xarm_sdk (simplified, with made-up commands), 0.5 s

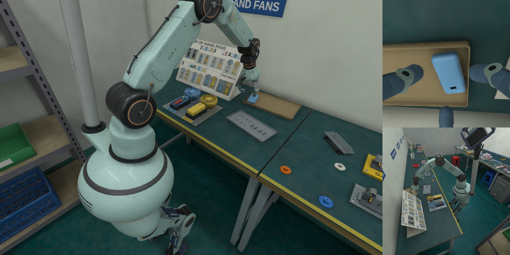R 624 -70 82, 29 -8 -95, 49 87 8, 57, tips 0 -37 147, 32 18 147, -32 19 146. Base. Camera -263 -483 572, 56 54 -63, 70 -72 0
arm.set_servo_cartesian([623.9, -69.8, 81.9, 175.3, 17.0, 149.0])
arm.set_gripper_position(343)
arm.move_thumb(0.0, -36.6, 146.7)
arm.move_index(31.7, 18.1, 146.6)
arm.move_middle(-31.8, 18.5, 146.5)
base.move(0.0, 0.0, 0.0)

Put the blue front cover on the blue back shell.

arm.set_servo_cartesian([686.5, -66.4, 54.1, 167.3, 21.6, 160.6])
arm.set_gripper_position(346)
arm.move_thumb(0.0, -36.8, 146.8)
arm.move_index(32.1, 18.2, 146.6)
arm.move_middle(-32.4, 18.3, 146.6)
base.move(0.0, 0.1, 0.0)
